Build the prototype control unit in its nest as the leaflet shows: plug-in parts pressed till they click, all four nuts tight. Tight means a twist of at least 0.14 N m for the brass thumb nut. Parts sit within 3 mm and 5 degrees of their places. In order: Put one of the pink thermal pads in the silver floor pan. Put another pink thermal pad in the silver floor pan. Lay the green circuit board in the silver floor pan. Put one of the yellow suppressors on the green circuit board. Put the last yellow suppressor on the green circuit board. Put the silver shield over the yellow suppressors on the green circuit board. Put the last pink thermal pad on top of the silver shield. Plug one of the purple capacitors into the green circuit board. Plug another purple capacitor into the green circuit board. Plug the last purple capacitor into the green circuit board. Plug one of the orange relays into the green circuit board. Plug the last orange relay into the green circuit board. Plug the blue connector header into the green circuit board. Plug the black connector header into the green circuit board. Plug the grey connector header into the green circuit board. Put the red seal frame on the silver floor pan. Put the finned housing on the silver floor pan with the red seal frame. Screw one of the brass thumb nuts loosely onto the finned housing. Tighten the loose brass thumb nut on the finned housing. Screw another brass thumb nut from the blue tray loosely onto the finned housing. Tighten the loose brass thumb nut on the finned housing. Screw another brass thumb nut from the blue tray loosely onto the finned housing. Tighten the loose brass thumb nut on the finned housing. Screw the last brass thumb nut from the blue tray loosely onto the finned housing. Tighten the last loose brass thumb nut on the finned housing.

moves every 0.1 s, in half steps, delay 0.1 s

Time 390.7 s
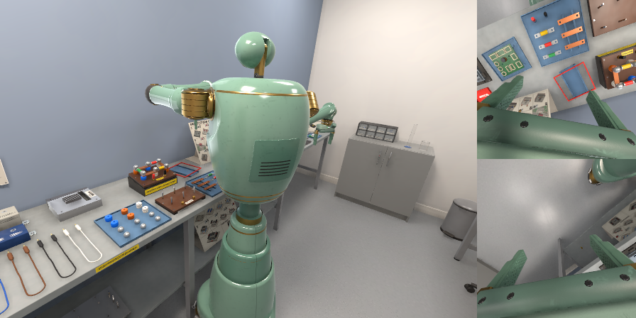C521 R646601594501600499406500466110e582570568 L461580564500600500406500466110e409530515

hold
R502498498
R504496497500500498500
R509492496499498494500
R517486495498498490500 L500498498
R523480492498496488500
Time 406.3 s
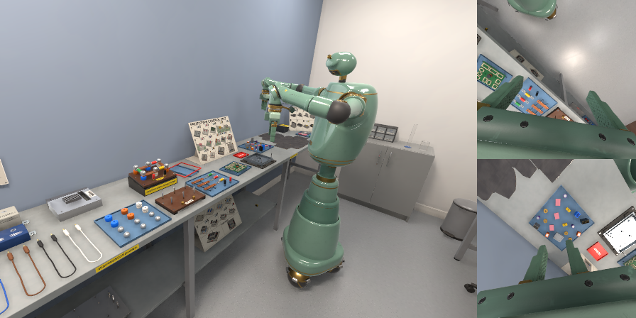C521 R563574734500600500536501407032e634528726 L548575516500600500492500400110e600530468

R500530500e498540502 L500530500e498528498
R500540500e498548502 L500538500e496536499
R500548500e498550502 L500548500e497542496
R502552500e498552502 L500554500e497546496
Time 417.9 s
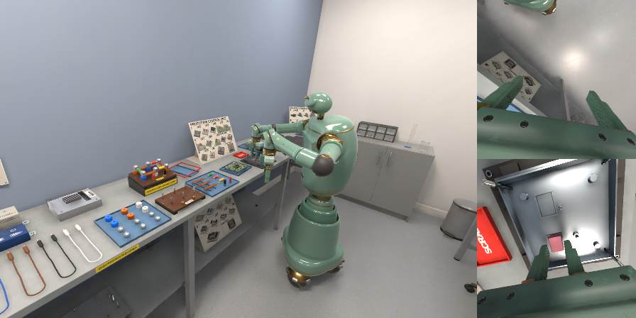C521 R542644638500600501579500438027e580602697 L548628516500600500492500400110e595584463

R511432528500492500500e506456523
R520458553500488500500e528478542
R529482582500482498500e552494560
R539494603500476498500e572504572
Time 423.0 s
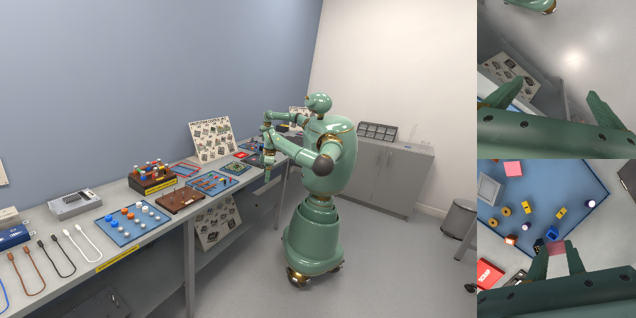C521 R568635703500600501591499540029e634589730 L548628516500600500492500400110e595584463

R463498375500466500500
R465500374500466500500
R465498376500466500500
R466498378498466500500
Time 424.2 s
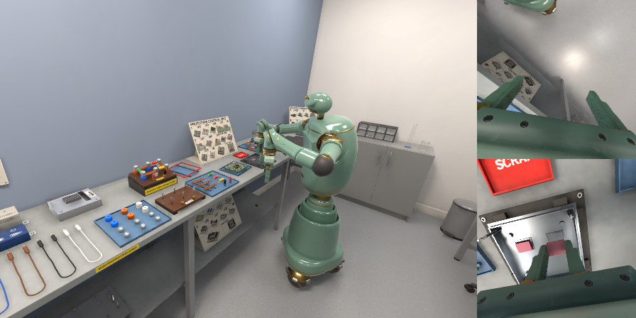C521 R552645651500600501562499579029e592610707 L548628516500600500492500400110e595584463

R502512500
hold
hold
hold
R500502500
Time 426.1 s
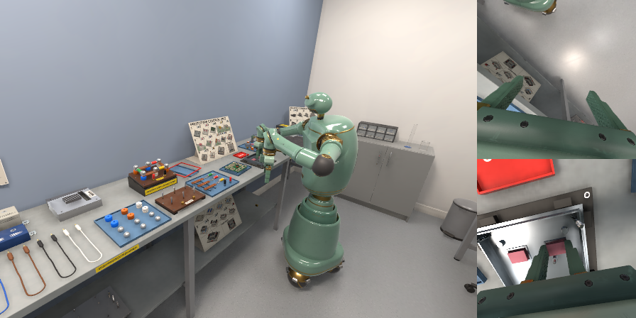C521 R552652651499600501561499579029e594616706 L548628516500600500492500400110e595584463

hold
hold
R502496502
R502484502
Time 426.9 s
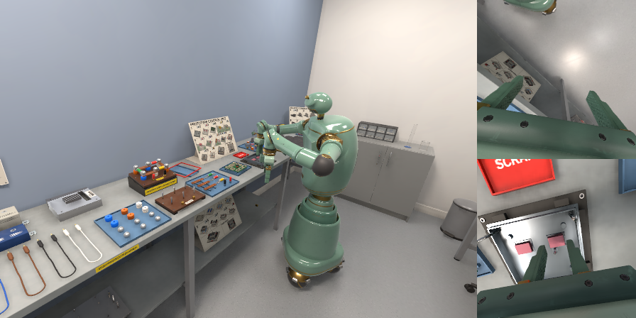C521 R552640651499600501561500579035e590606708 L548628516500600500492500400110e595584463

R470454459500498500500
R450476436
R437490420500496500500
R431498409500496500500
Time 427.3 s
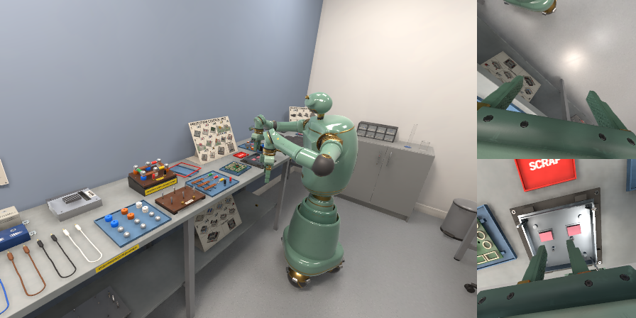C521 R542634639500600501560499580035e578600696 L548628516500600500492500400110e595584463

R427500403498496500500
R425498402498496502500
R425498402498494502500
R428498405
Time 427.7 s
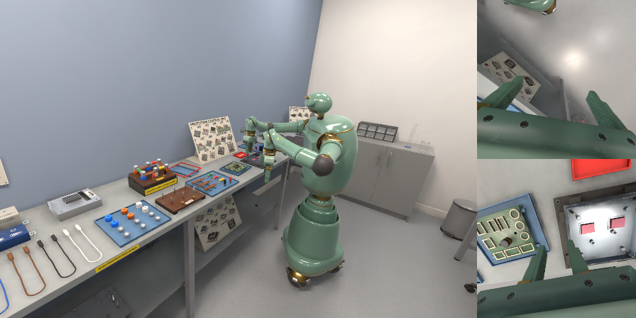C521 R526634618501600501557499582035e567599673 L548628516500600500492500400110e595584463

R429500409498496502500
R439508422
R454516439499496504500
R473528464
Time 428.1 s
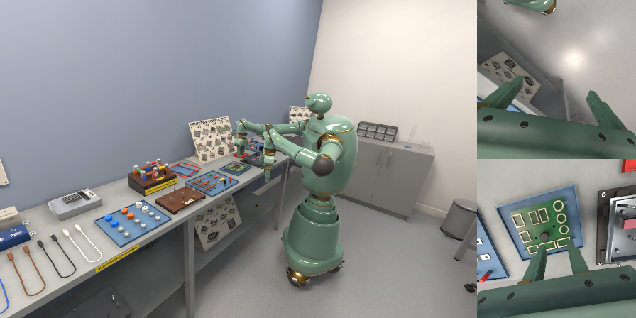C521 R513636602501600501555499583035e564598649 L548628516500600500492500400110e595584463

R489536484
R495536497
R498530500
R500518500
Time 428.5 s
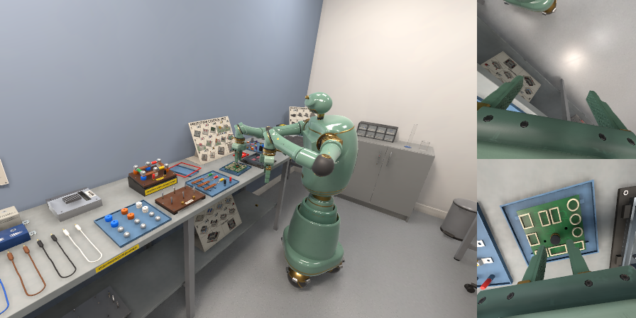C521 R511643600500600500555500584035e565601645 L548628516500600500492500400110e595584463

R500508500
R500502500500500500500
R502500500
hold
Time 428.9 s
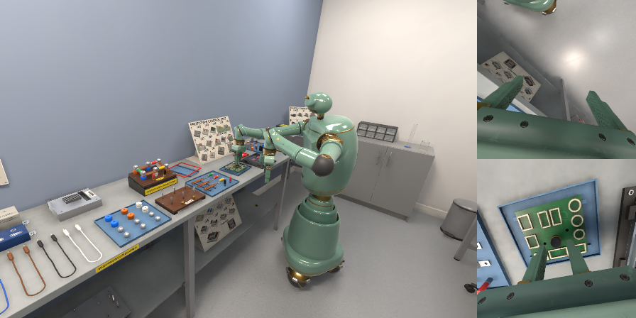C521 R511644600500600500555500584035e565602645 L548628516500600500492500400110e595584463

hold
R500506502
R498514500
R498520500500498498500
R500522500
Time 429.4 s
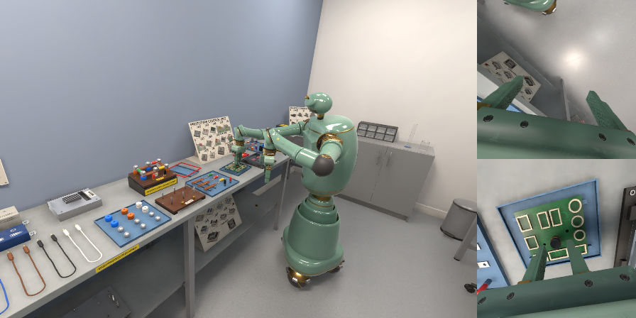C521 R511646600500600500554500584035e566603644 L548628516500600500492500400110e595584463

R500520500
R500516502
R500510500
hold
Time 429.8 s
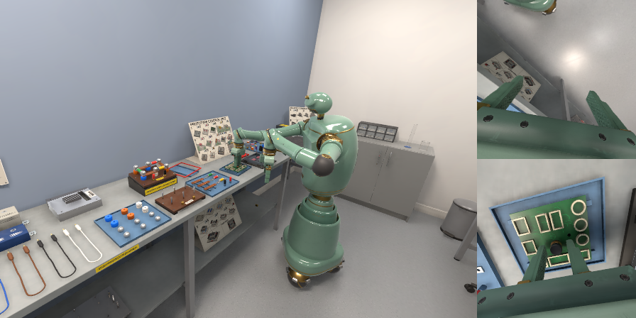C521 R510650600501600500554500584035e566605644 L548628516500600500492500400110e595584463

hold
hold
R502500502500500500465
hold
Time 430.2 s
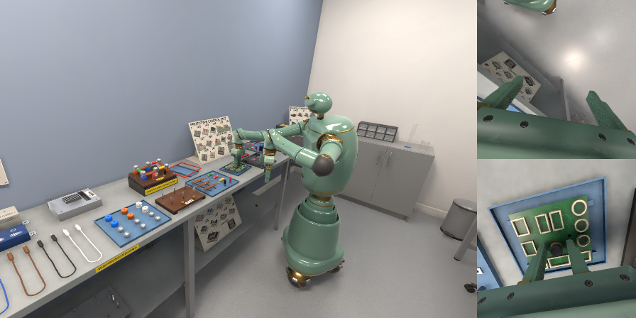C521 R510651600501600500554500584019e566605644 L548628516500600500492500400110e595584463

hold
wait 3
R500482500
R502462500
R504436501
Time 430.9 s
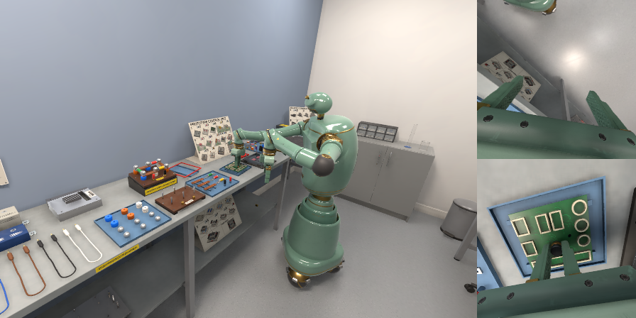C521 R510648600501600500554500584019e566603644 L548628516500600500492500400110e595584463

R507420507
R522432520500502500500
R542456539
R564480561500504500500
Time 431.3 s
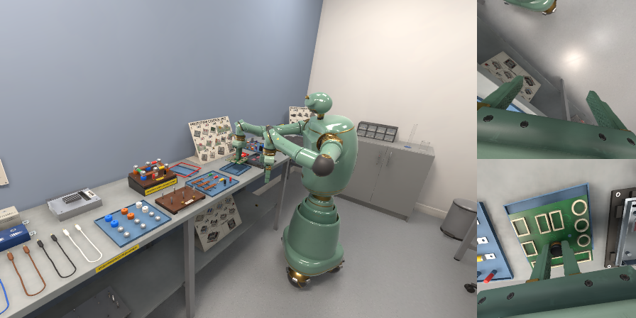C521 R514635603499600500555500584019e564599653 L548628516500600500492500400110e595584463

R581494577500506498500
R591502585501506496500
R593502589501506496500e534500618
R595500588501506496500e541498612
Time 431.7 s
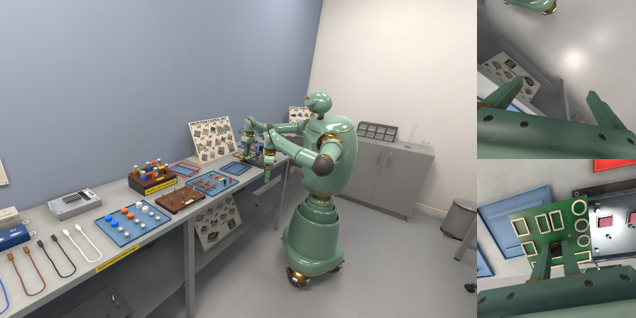C521 R531633619498600500558501582019e570600679 L548628516500600500492500400110e595584463

R593500585501506496500e548494605
R583500576501506496500e549490589
R568500563502506498500
R546504542502504498500
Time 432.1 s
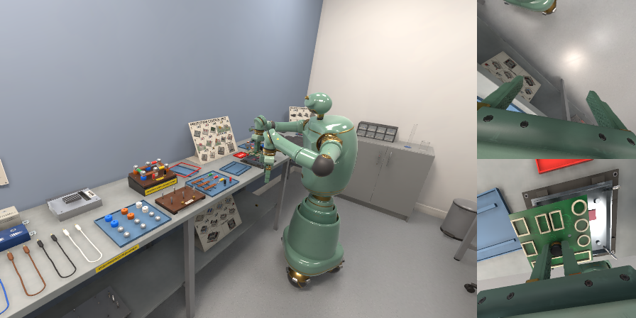C521 R549633635499600500561500579019e580599699 L548628516500600500492500400110e595584463

R525506524
R510506508
R504506501
R502504500
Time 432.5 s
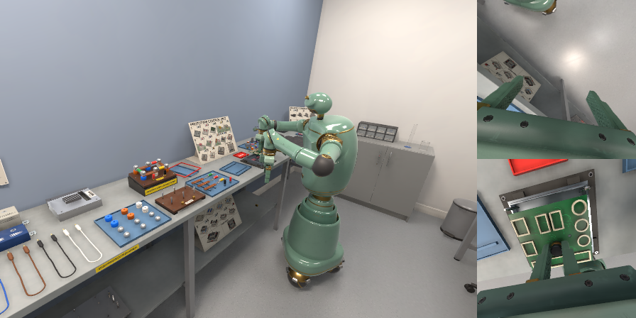C521 R553635640500600501562499578019e582600702 L548628516500600500492500400110e595584463

R502502500
hold
hold
hold
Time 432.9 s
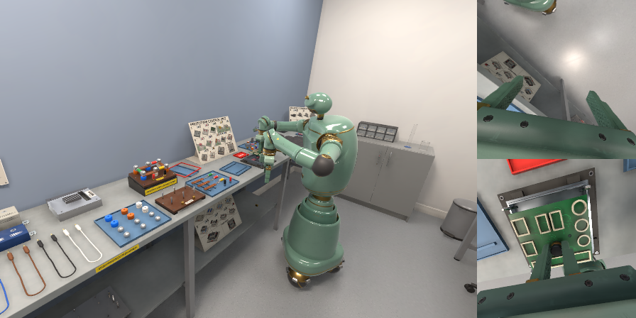C521 R553635640500600501562499578019e583600702 L548628516500600500492500400110e595584463

R500502502
R500508502
R500514500498500500500
R500520500
R500524500
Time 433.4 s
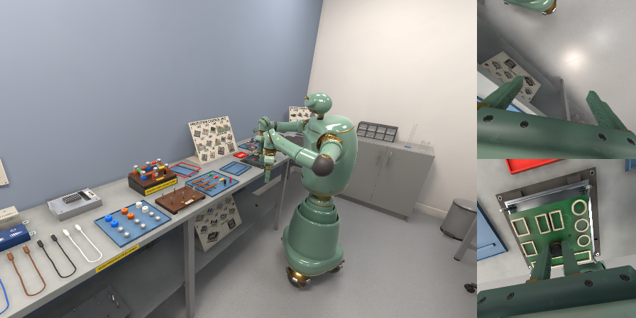C521 R553638640500600500562500578019e583603702 L548628516500600500492500400110e595584463

R500526500
R502526500
R502524500
R500524500
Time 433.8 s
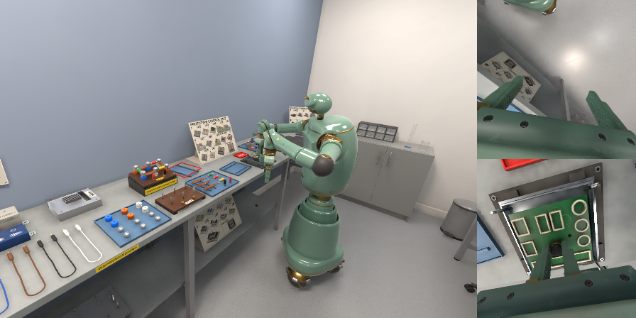C521 R553644640500600500562500578019e585607702 L548628516500600500492500400110e595584463

R500522500
R502516500e508522497
R502510500
hold
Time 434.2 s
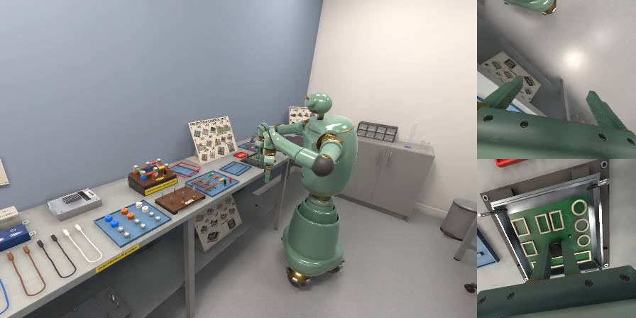C521 R553648640500600500562500578019e586611701 L548628516500600500492500400110e595584463

hold
hold
R500500500
R500500500500502500514
R500500502500502500506
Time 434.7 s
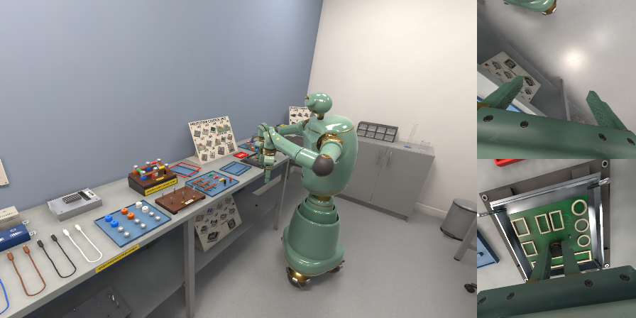C521 R553648640500600500562500578031e586611701 L548628516500600500492500400110e595584463

R502500502500500500500
R502498500
R502496500
R500482500
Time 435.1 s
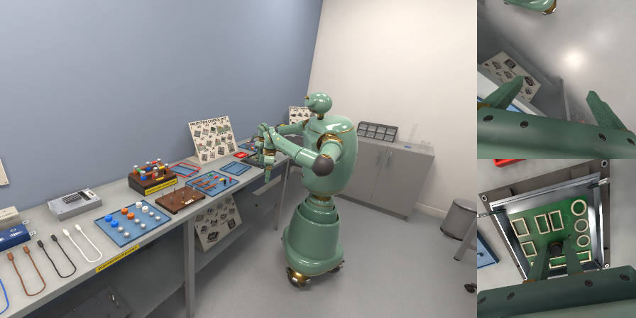C521 R553648640500600500562500578025e586611701 L548628516500600500492500400110e595584463

R500466502
R501446504
R502436510500502500497
R502450532500506500507
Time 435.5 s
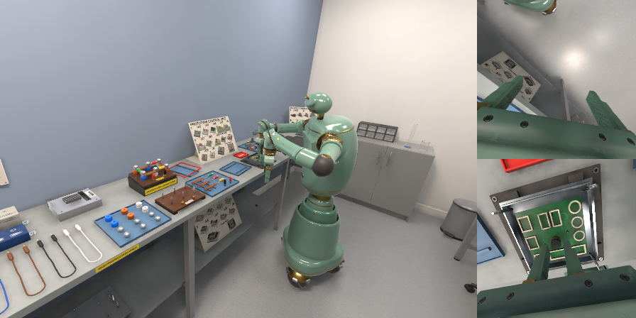C521 R553637641500600500563500578025e584602703 L548628516500600500492500400110e595584463

R501474561500510500500
R501490593500514500500e557496555
R498498614500516500500e572502562
R500500624500518498500e580500559
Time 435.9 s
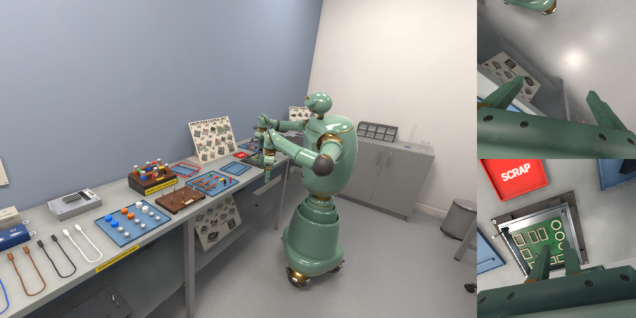C521 R553634659500600500570500571022e595600714 L548628516500600500492500400110e595584463

R501500626500520500500
R499500628502520500500
R499500630502518500500
R499498630502518500500
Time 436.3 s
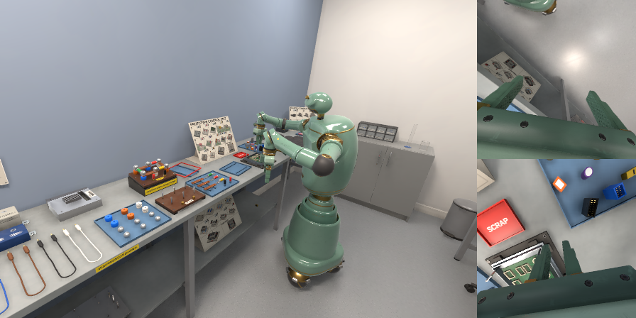C521 R553634686500600500579500561022e612598724 L548628516500600500492500400110e595584463

R499500628502520500500
R498500624502520502500
R499502616502518502500
R501512593502514500500
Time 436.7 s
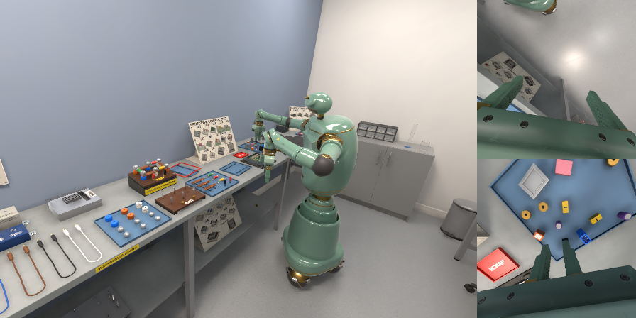C521 R553634713500600500587500549022e622595727 L548628516500600500492500400110e595584463

R500528567502510500500
R499542537
R499550514500502502500
R500548502
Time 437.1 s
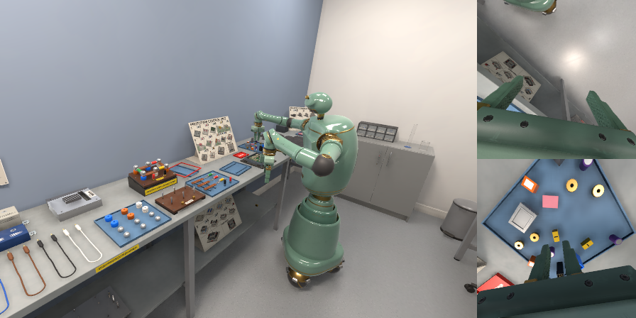C521 R553642723500600500589500545022e624597728 L548628516500600500492500400110e595584463

R500538498
R500524498
R500510500
hold
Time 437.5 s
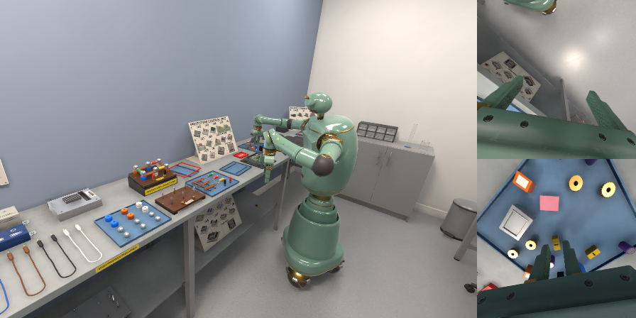C521 R553648723500600501589500545022e625599728 L548628516500600500492500400110e595584463

hold
hold
R502506498500502500500
R502514498500504500500
R500518500
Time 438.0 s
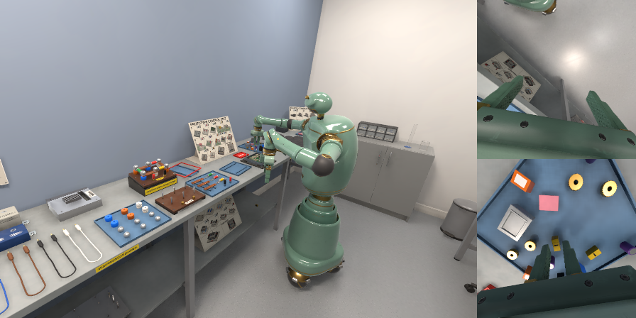C521 R553650722500600501590500544022e625599728 L548628516500600500492500400110e595584463

R500518500500502500500
R500512500
R500506500
hold
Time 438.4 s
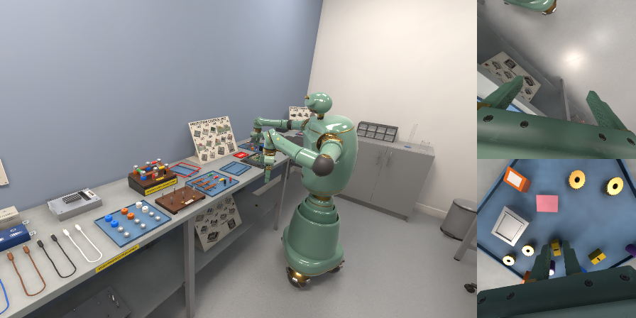C521 R553653723500600501590500543022e625600727 L548628516500600500492500400110e595584463

hold
R502498500500500500478
hold
hold
hold
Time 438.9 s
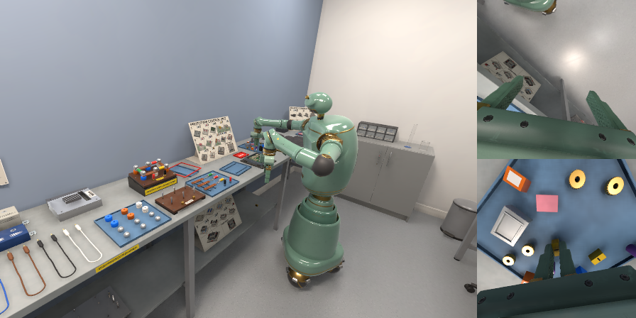C521 R553653723500600501590500543011e625600727 L548628516500600500492500400110e595584463

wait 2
R500480500
R500458500
R501430496
R502416487500498500500
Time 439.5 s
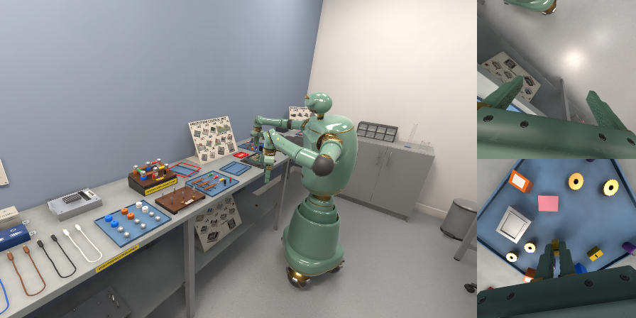C521 R553647722500600501590500543011e624597728 L548628516500600500492500400110e595584463

R497428462500494500500
R494456434500490498500
R489480404500484498500
R487494382500480498500
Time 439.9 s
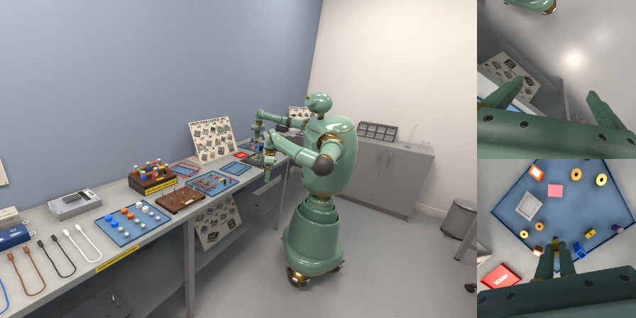C521 R552634712500600501588500548011e619596726 L548628516500600500492500400110e595584463

R486500370500478500500
R486500368500478500500
R486498368498476500500
R484498369498476500500e420516452
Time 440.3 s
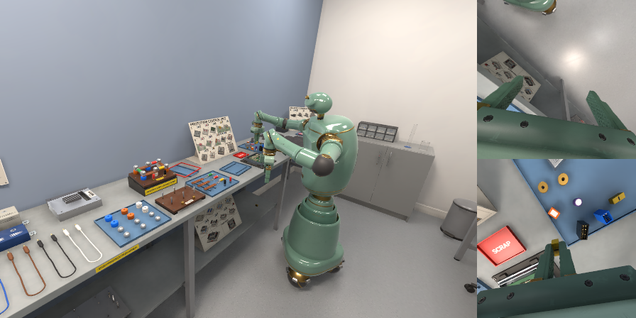C521 R548634685500600501579499561011e605598720 L548628516500600500492500400110e595584463

R484500369500478500500e416514442
R487500372500480500500e419508437
R489500382498480500500
R490506400498482500500
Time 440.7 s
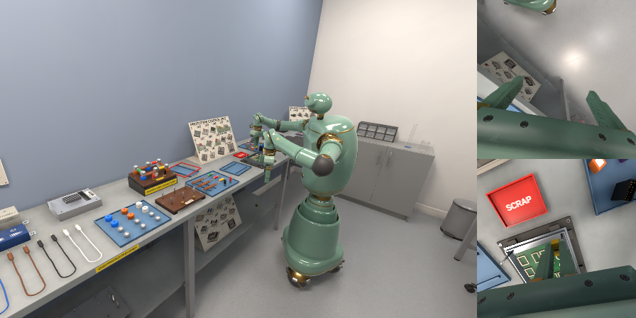C521 R545634657500600502568499574011e588600707 L548628516500600500492500400110e595584463

R492518432498488500500
R495530462498494500500
R499536484
R501530496
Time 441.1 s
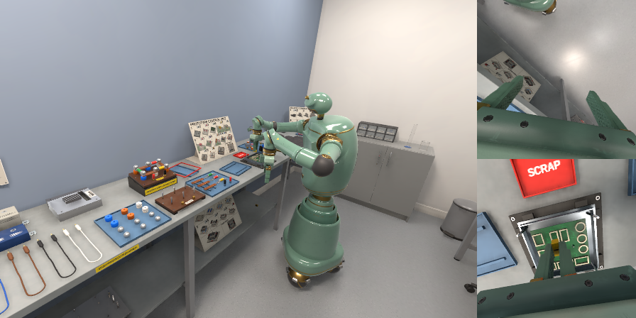C521 R543639644500600501562499579011e583605700 L548628516500600500492500400110e595584463

R502520502
R500510502
hold
hold
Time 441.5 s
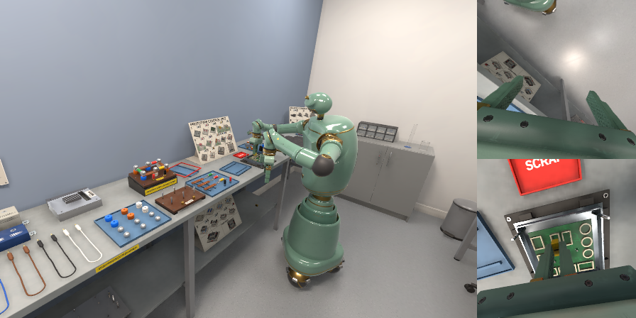C521 R543643644500600500562500579011e583607700 L548628516500600500492500400110e595584463

hold
R502502500
R500506500
R500510500
R500516500
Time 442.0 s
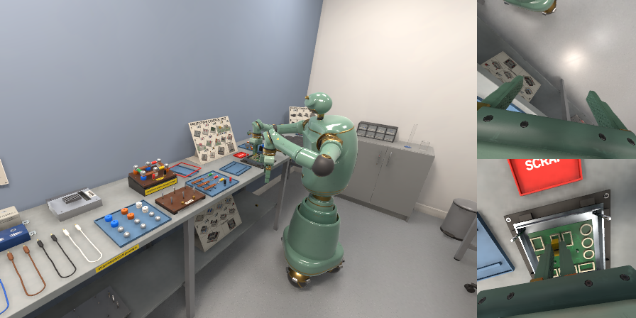C521 R543644644500600501562500579011e584608700 L548628516500600500492500400110e595584463

R502518500e505522495
R502516500
R502514500
R500508500
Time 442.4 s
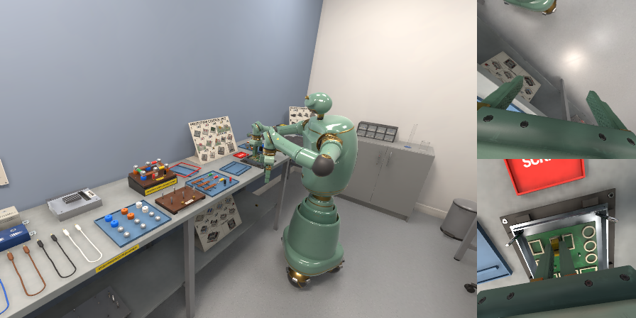C521 R543647644500600500562499579011e585612699 L548628516500600500492500400110e595584463

R500504500
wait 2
R500500500
R500500500500500500515
R500500500500500500506
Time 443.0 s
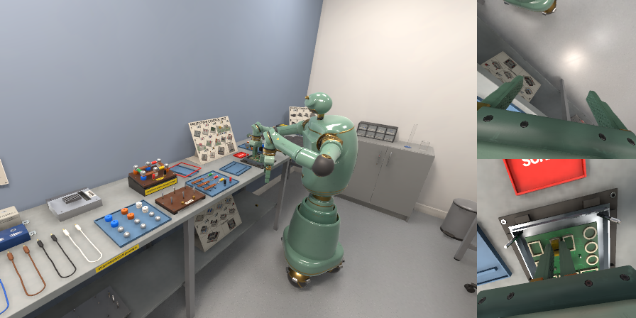C521 R543648644500600500562499579012e585612699 L548628516500600500492500400110e595584463

R502498502
hold
R500496500
R500484500
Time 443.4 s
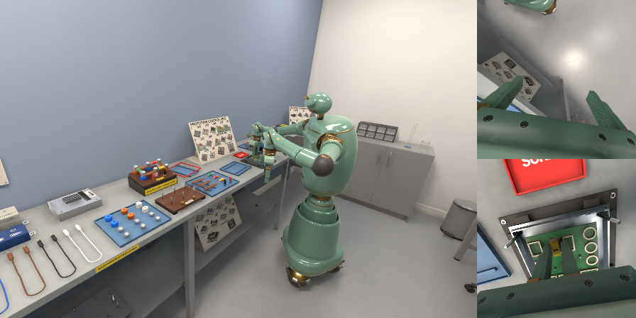C521 R543648644500600500562499579017e585612699 L548628516500600500492500400110e595584463

R502466500
R503446504
R506436511500498500517
R514450532
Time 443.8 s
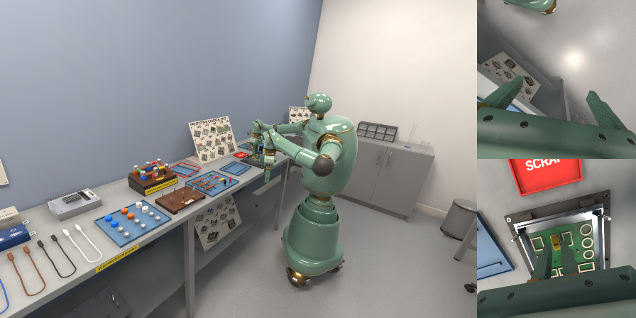C521 R543640645500600501562500579017e583603701 L548628516500600500492500400110e595584463

R523472557
R532490586500498500500e559498558
R538498607500496500500e579504567
R542500616e592500569
